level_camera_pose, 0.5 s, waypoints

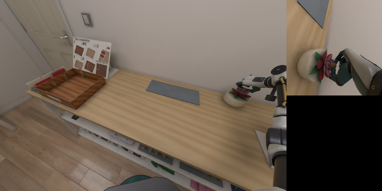R 665 386 474, 45 82 36, -62 0 78, 6, tips 18 32 106, 18 60 108, 7 45 62, -10 43 56, -22 42 51. Base. Camera 506, 2 70 72, 100 -3 0
R666596369545582536438500578006t500500500i500500500m500500500r500500500l500500500 B500500500

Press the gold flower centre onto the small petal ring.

R666596368545582536438500578000t500506498i501492496m500500501
